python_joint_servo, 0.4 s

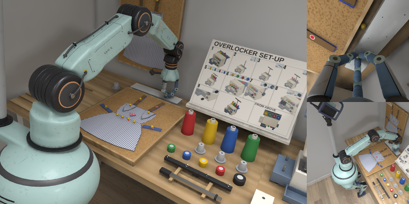R joints 6 51 65 1 55 -5, 613 -65 20, -1 0 -100, 100 -3 -1, 6, tips 0 -11 146, 9 5 146, -9 5 146. Torso joints 262. Base. Camera -525 -574 668, 78 40 -49, 50 -86 9
arm.servo_j([0.100, 0.899, 1.134, 0.014, 0.968, -0.079])
arm.gripper.move(0.006)
arm.move_thumb(0.000, -0.011, 0.146)
arm.move_index(0.009, 0.005, 0.146)
arm.move_middle(-0.009, 0.005, 0.146)
torso.move(0.262)
base.move(0.000, 0.000, 0.000)

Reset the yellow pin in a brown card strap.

arm.servo_j([0.100, 0.883, 1.135, 0.014, 0.984, -0.079])
arm.gripper.move(0.000)
arm.move_thumb(0.000, -0.006, 0.144)
arm.move_index(0.002, 0.002, 0.143)
arm.move_middle(-0.002, 0.001, 0.142)
